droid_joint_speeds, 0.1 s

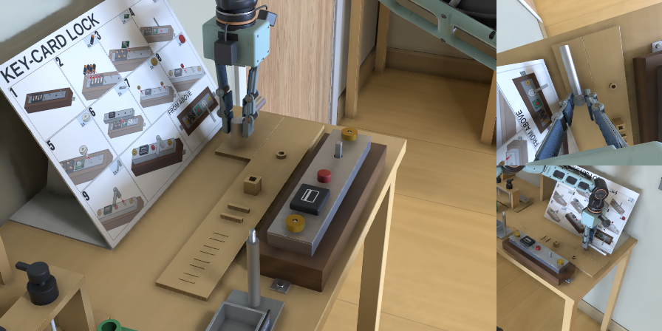R joints 23 68 -38 56 41 68 44, 538 -411 55, 1 4 -100, -98 21 0, 25. Torso joints 367. Base. Camera 282 591 668, 19 -80 -56, -98 -21 -3

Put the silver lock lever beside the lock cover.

[0.00, 0.00, 0.00, 0.00, 0.00, 0.00, 0.00, 0.88, 0.000, 0.000, 0.000, 0.00]
